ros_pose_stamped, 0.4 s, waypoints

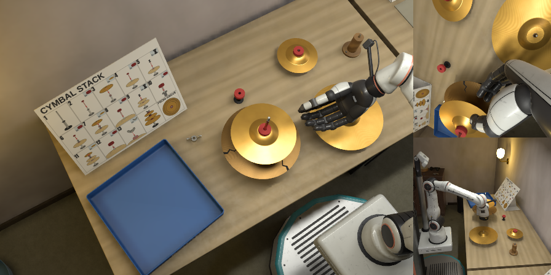R 518 45 206, 30 93 -22, 5 -24 -97, 42, tips 21 35 176, 30 98 178, 6 98 178, -18 99 173, -39 102 155. Camera 253 585 1335, 29 -20 -94, -55 -83 0
pose: {position: {x: 0.5180, y: 0.0453, z: 0.2059}, orientation: {x: -0.776, y: 0.073, z: -0.134, w: 0.612}}
gripper: {position: 0.0420}
thumb: {thumb_x: 0.0213, thumb_y: 0.0347, thumb_z: 0.1763}
index: {index_x: 0.0296, index_y: 0.0977, index_z: 0.1779}
middle: {middle_x: 0.0058, middle_y: 0.0984, middle_z: 0.1776}
ring: {ring_x: -0.0177, ring_y: 0.0992, ring_z: 0.1729}
little: {little_x: -0.0394, little_y: 0.1021, little_z: 0.1551}

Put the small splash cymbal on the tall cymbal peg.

pose: {position: {x: 0.5083, y: 0.0457, z: 0.2100}, orientation: {x: -0.768, y: 0.122, z: -0.120, w: 0.617}}
gripper: {position: 0.0418}
thumb: {thumb_x: 0.0214, thumb_y: 0.0341, thumb_z: 0.1763}
index: {index_x: 0.0295, index_y: 0.0978, index_z: 0.1779}
middle: {middle_x: 0.0059, middle_y: 0.0991, middle_z: 0.1779}
ring: {ring_x: -0.0177, ring_y: 0.0985, ring_z: 0.1729}
little: {little_x: -0.0392, little_y: 0.1025, little_z: 0.1551}
